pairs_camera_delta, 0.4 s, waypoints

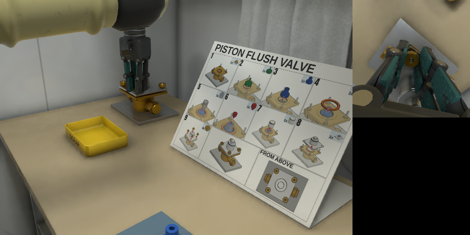R -121 -98 1096, 0 93 38, -84 -20 50, 21. Camera 437, 0 -92 -38

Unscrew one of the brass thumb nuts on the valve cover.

position x=+0 y=+1 z=+0 rotation rx=+0.0 ry=+12.4 rz=+5.5 grip=+15
